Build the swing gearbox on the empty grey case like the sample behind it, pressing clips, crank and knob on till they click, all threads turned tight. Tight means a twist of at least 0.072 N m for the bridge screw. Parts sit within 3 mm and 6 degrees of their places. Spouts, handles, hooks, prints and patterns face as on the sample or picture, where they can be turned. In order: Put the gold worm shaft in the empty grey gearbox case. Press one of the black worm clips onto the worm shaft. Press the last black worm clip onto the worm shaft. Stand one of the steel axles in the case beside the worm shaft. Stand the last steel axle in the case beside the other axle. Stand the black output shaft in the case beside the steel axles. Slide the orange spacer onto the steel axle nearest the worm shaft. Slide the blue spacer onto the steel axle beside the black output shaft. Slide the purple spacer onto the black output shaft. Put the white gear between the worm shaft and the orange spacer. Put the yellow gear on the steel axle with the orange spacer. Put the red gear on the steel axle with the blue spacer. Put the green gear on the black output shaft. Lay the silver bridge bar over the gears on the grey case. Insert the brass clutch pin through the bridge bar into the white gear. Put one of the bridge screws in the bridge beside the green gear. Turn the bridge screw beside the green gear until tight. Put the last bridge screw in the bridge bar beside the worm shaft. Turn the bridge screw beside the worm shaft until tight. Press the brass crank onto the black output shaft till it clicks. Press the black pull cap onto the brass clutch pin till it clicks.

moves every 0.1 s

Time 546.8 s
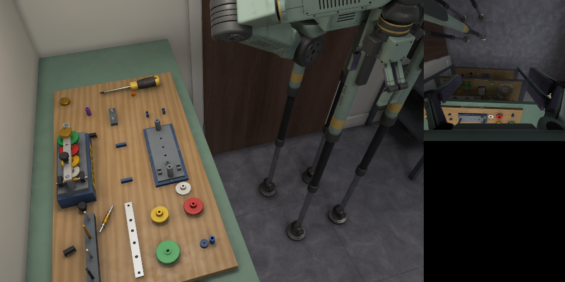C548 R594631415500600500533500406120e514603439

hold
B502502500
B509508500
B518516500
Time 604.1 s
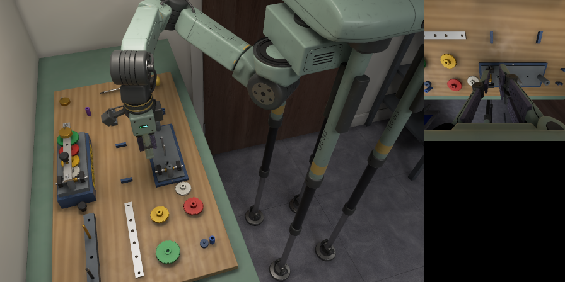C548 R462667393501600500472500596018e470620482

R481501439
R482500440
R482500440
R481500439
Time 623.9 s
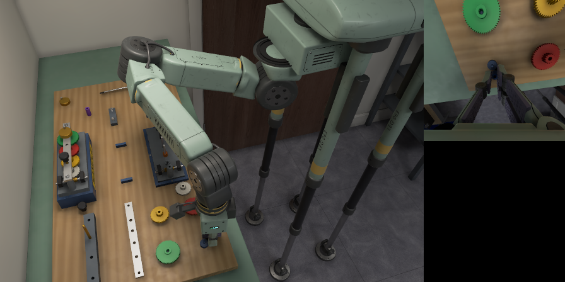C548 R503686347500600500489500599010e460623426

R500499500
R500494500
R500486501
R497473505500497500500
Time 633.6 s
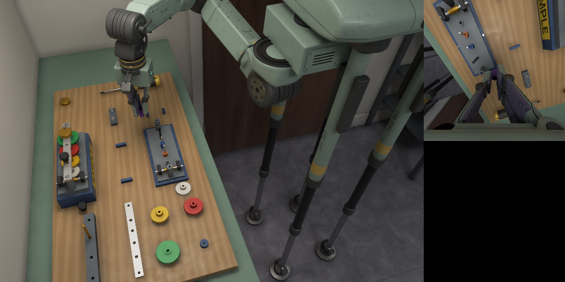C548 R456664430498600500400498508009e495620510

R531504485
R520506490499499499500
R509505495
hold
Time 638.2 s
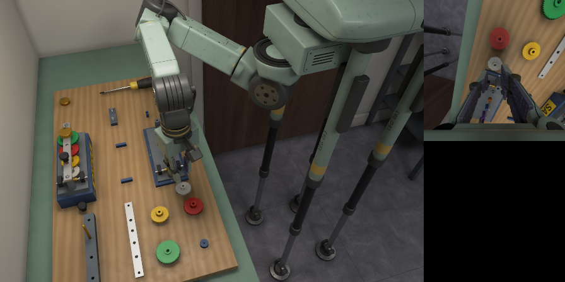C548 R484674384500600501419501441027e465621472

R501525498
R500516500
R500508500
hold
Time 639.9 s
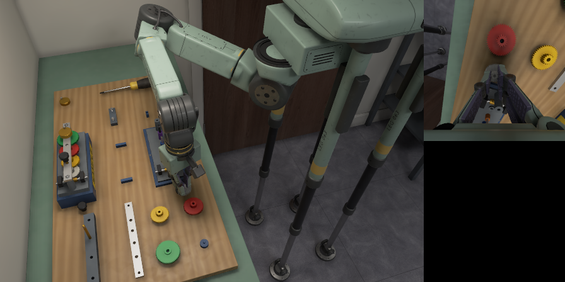C548 R485686384500600500420500440011e463626471

hold
hold
hold
hold
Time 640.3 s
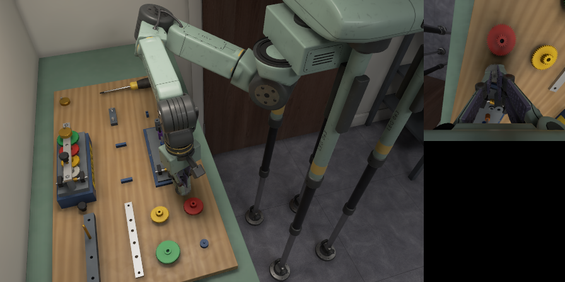C548 R485686384500600500420500440010e463626471

R500499500
R500493500
R500485500
R500474500
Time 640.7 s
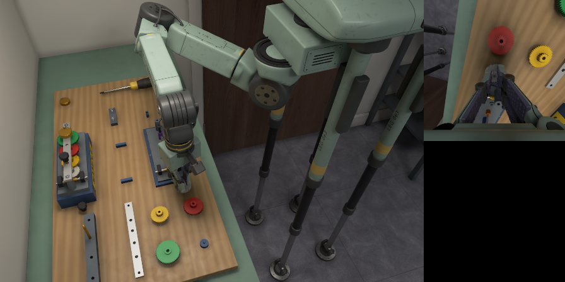C548 R485682384500600500420500440010e464625471

R499465500
R499467502
R497476505
R491487514
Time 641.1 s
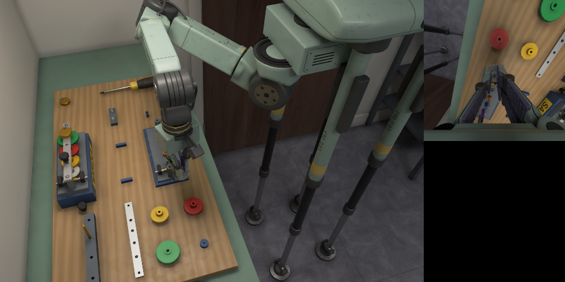C548 R484670385499600500420499440010e466620472

R485495524
R480500534
R477501538
R481501532
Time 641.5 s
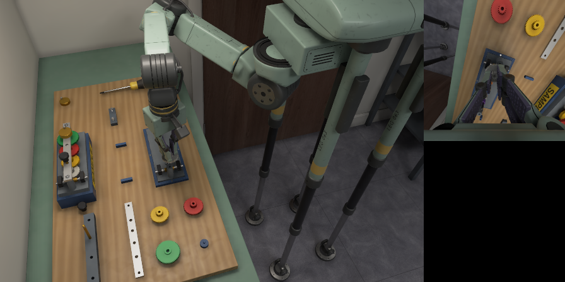C548 R475669399500600499420500441010e470625486

R487500521
R494500510
hold
R500503500
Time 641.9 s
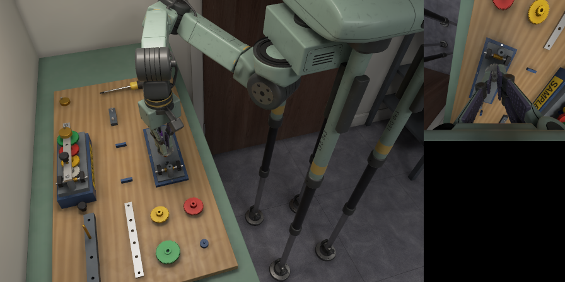C548 R473669403500600500420500440010e473627491

R500508500
R500516500
R500522500
R500520500
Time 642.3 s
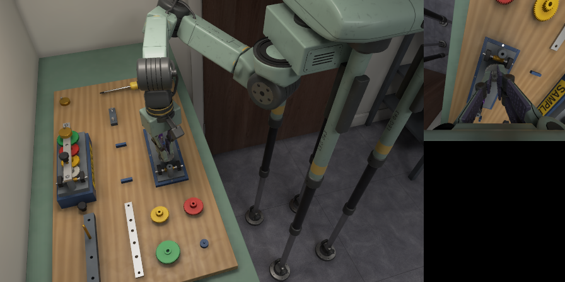C548 R473676403500600500420500440010e473630492

R500515499
R500508499
hold
hold
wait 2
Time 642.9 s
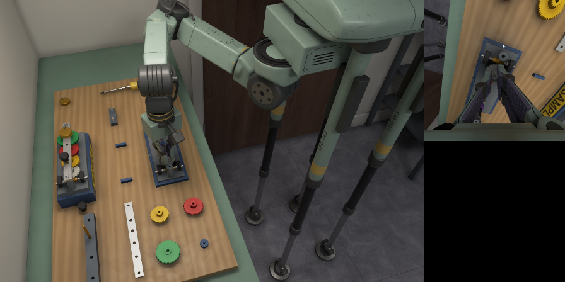C548 R473679402500600500420500440010e472632492

hold
R500502501
R501504501
R501506500
R500506499
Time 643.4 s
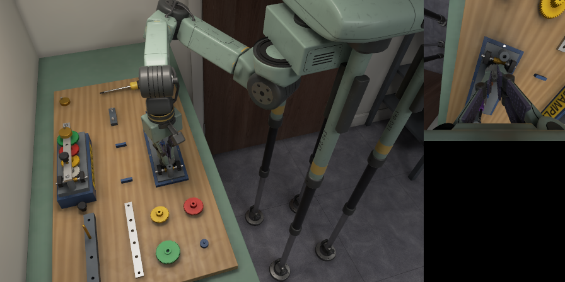C548 R473681403500600500420500440010e472632492

hold
R500501500
hold
hold
R500500500500500499510
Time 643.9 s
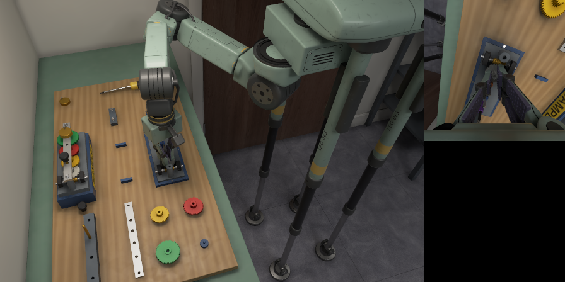C548 R473682403500600500420500440010e472633492

R500500500500500499507
hold
hold
R500497500
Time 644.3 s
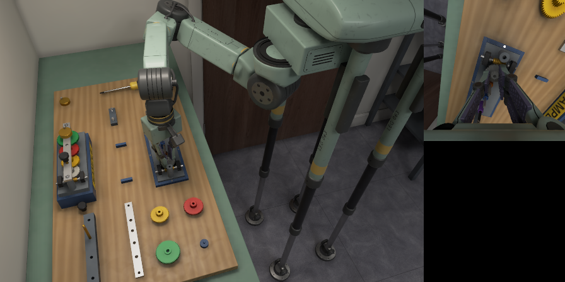C548 R473682403500600500420500440017e472633492

R500491500
R500483500
R500475498
R500474493500500500511
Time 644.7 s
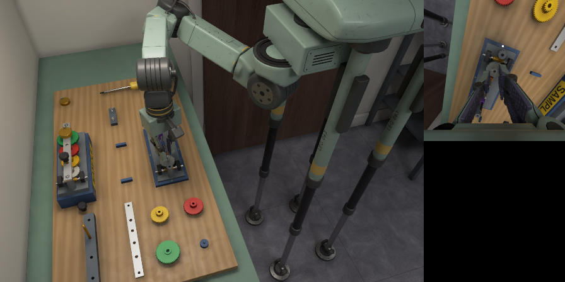C548 R473674402500600500420500440017e472630491

R499482484
R498492473
R498498461
R498501450
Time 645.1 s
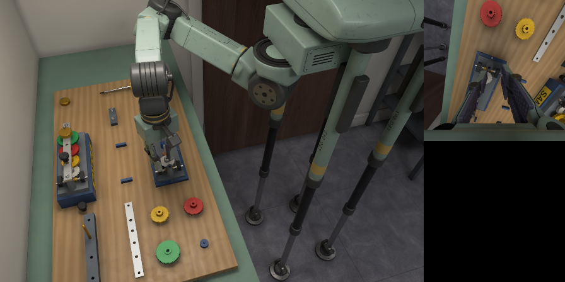C548 R472670389501600500420501440028e468625481

R498504444
R497511446
R497519454
R498522465
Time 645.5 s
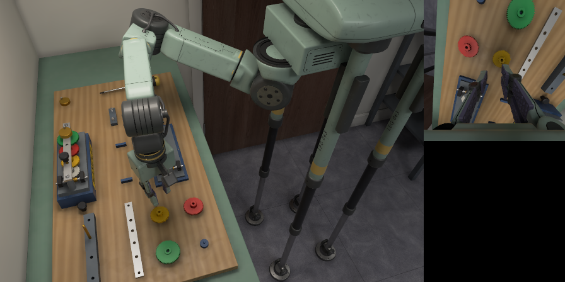C548 R472676368501600501420501440028e461623459

R499519476
R500513487
R500506495
hold
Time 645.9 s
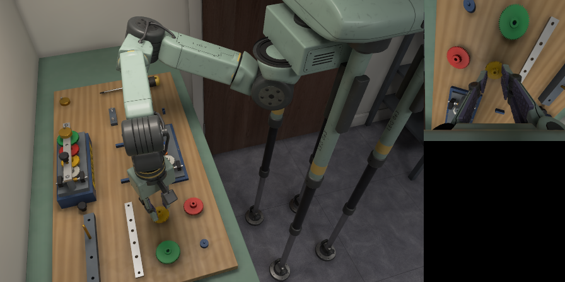C548 R472680363500600500420500440028e459625452

hold
R500503500
R499507499
R499510500
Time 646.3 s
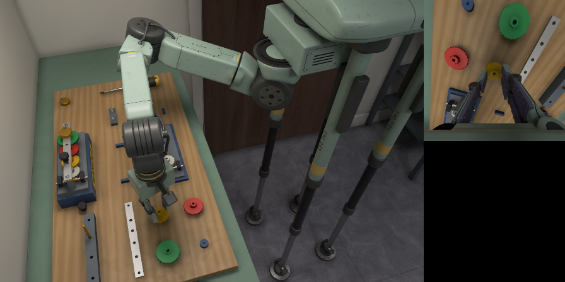C548 R471682363500600500420500440028e459626452

R500509500
R500506500
R500503500
hold
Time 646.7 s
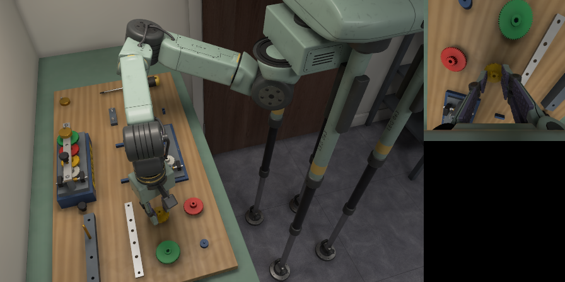C548 R471684363500600500420500440028e458627452

hold
R500500500500500501472
hold
hold
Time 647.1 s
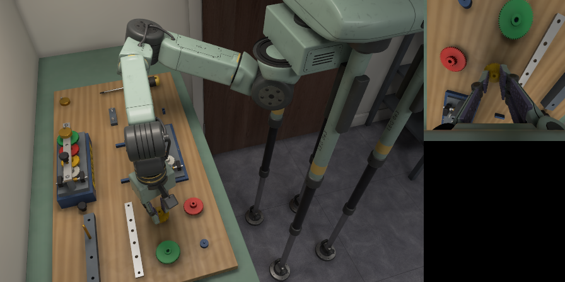C548 R471684363499600500420499440017e458627452

hold
hold
hold
hold
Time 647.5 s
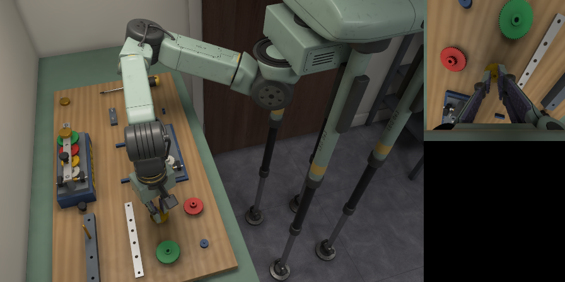C548 R471684363499600500420500440013e458627452

hold
R500499500
R500493500
R500486501
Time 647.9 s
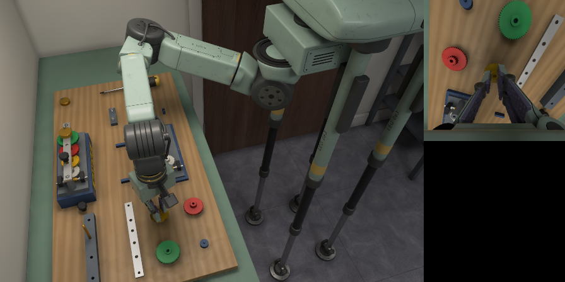C548 R471682363499600500420499440012e459626452

R500474506500502500500
R500465512500504499500
R500466523500507499500
R499473535500511500500
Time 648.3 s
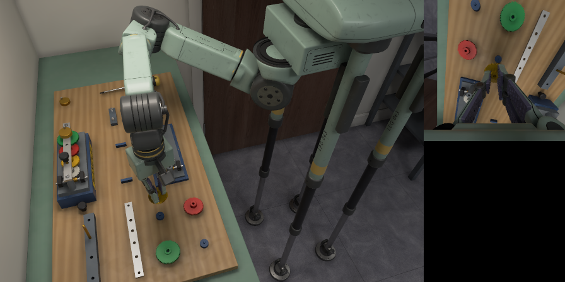C548 R471669370500600499415499447012e461621458

R499485547500515500500
R500494554501518500500
R500499558501519499500
R500501557501518499500
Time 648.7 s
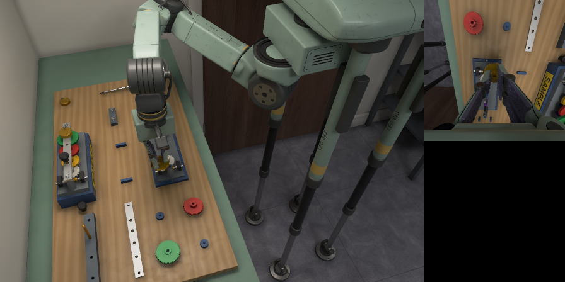C548 R471667392500600499405499470012e469619479

R500504551500516499500
R500506542500514500500
R500509528501509500500
R500510518501506500500
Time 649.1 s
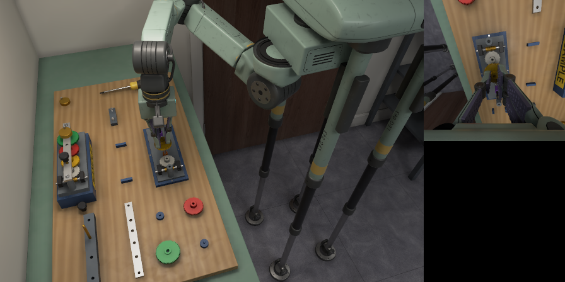C548 R471669408499600499401499487012e480622497

R499507507
hold
R500500500
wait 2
R500501500
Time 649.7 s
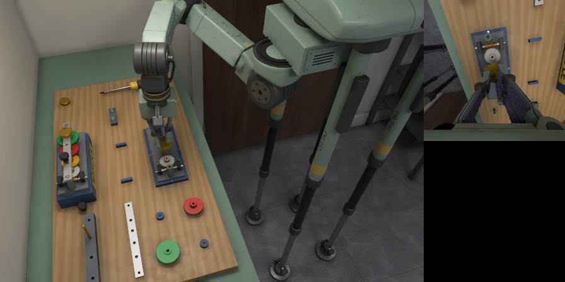C548 R471671409499600500401499488012e481623499

R501502500
R501503500
R501504500
R500506500500500499500
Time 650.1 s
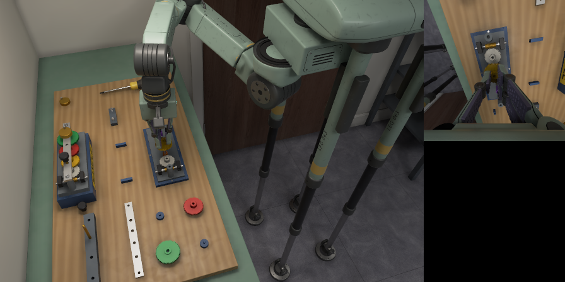C548 R471672409500600500401499488012e481623499

R500506500
R500505500
hold
hold
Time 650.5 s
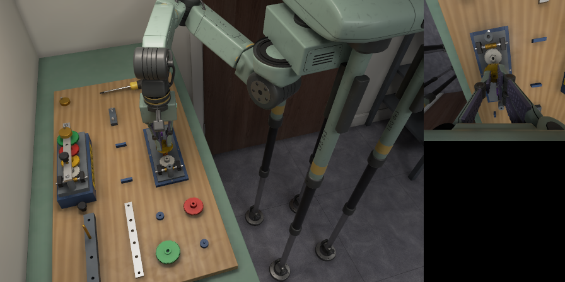C548 R471674409500600500401500488012e480624499

R500501500
R500503500
R500505500
R500509500
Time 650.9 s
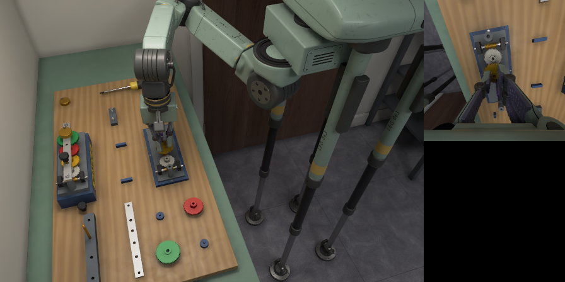C548 R471675409500600500401500488012e480625499

R500512500
R500511500
R500507500
R500504500
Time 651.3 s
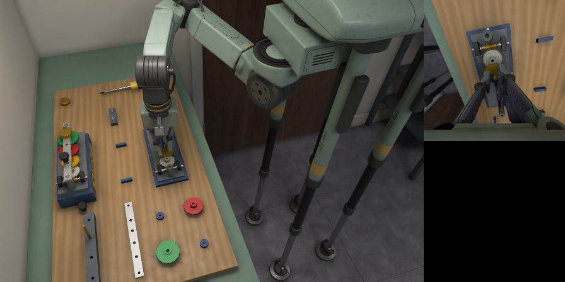C548 R471679409500600500401500488012e480627499

R500502500500500500510
R500501500
hold
hold
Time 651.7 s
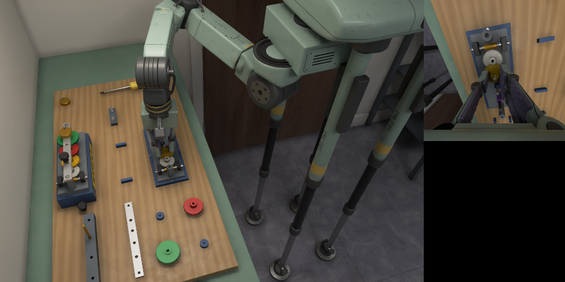C548 R471680409500600500401500488023e480627499

R500499500
R500494500
R500487500
R501480499
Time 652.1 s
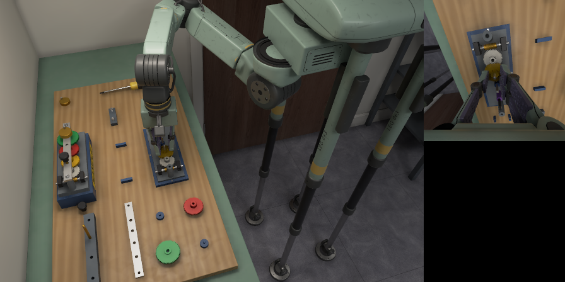C548 R471677409500600500401500488022e480626499

R502476496500500500507
R506481487
R512492477
R518498463
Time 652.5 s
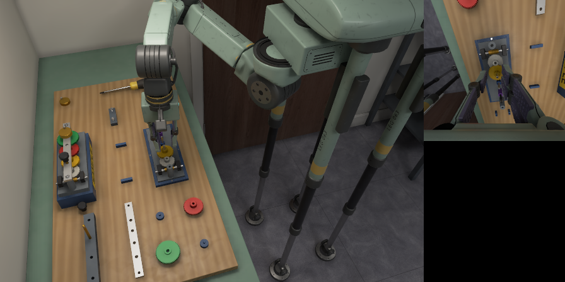C548 R474670404500600499401500488029e478621494

R523500453e474487452
R527503446e467498442
R527509445e470502439
R525518450e477503443
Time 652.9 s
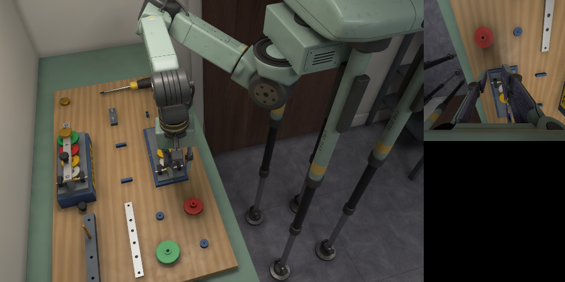C548 R485672383500600500401500488030e466618471

R521522458e480514449
R516520470e484518462
R509515481e491513477
R503508492
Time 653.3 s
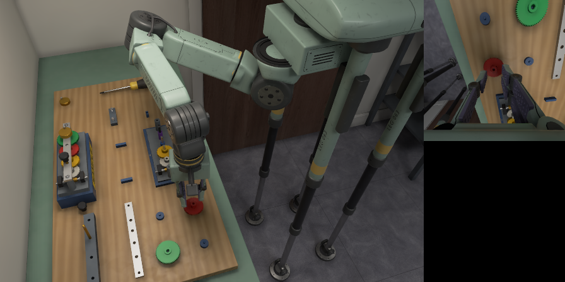C548 R491680369500600500401500488030e460622454

hold
hold
R500500501500500500500
hold
hold
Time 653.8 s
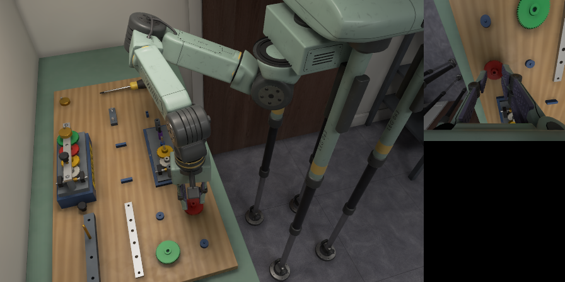C548 R492680369500600500401500488030e460623454

R500503500
R500507500
R501509500
R501509500
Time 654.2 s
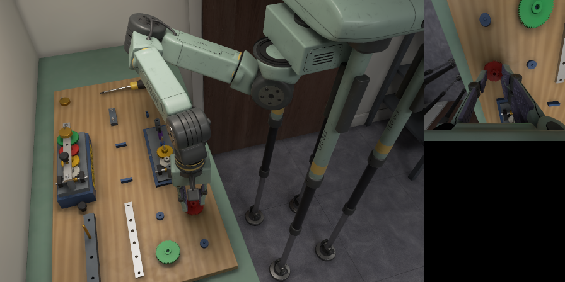C548 R492683369500600500401500488030e459624454

R500506500
R500503500500500500471
R500501500
hold
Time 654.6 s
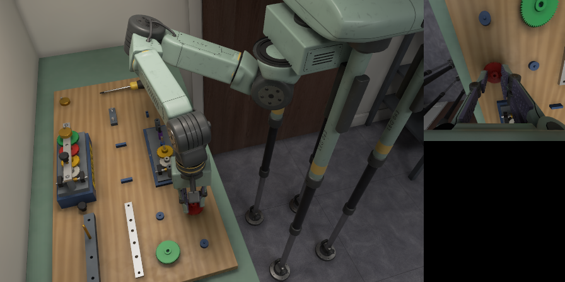C548 R492684369500600500401500488024e459624454

hold
hold
hold
hold
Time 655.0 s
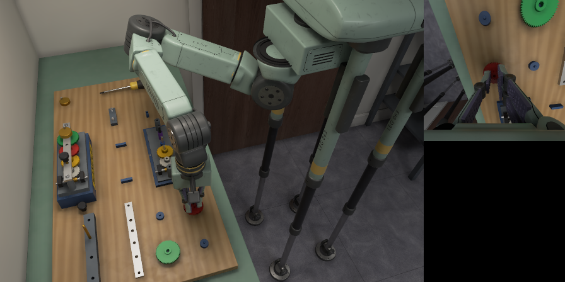C548 R492684369500600500401500488013e459625454

hold
R500499500
R500494500
R499486501
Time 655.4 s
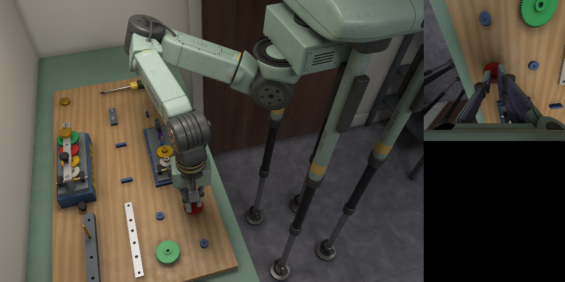C548 R492683369500600500401500488012e459624454

R497473506
R494464513
R488466525
R482474537
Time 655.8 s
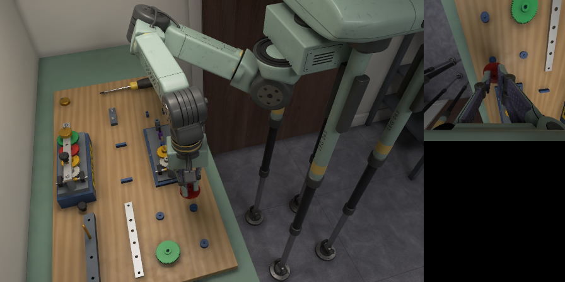C548 R489671374500600499401500488012e462620461

R476485549
R473494556
R473500558e528509561
R473501557e533506558
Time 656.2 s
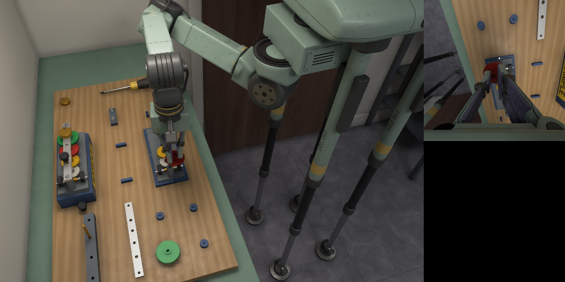C548 R478667396500600499401500488012e470625485

R476503552e536501550
R480506544e534499540
R485509532e525501527
R491509519
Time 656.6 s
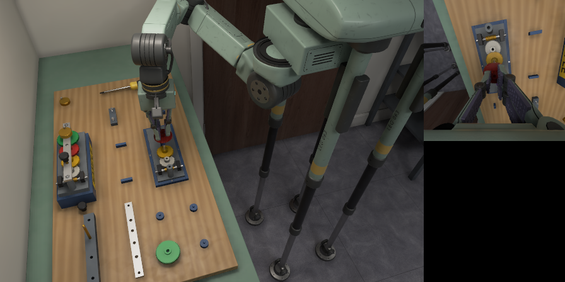C548 R470669415501600499401501488012e483626503

R495507508
hold
R500501500
hold
